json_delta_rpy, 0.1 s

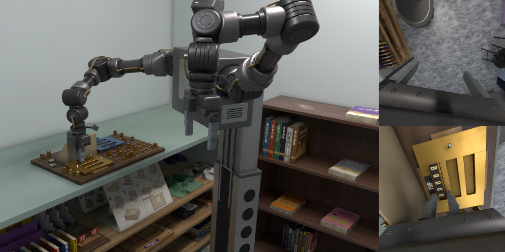R 498 -365 55, 0 0 -100, -42 91 0, 25. L 383 504 420, 0 0 -100, 0 100 0, 110. Base. Camera 888 1362 762, -46 -84 -30, -88 47 4

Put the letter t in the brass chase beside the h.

{"right": {"position": {"x": 0.1, "y": 0.4, "z": 3.3}}}
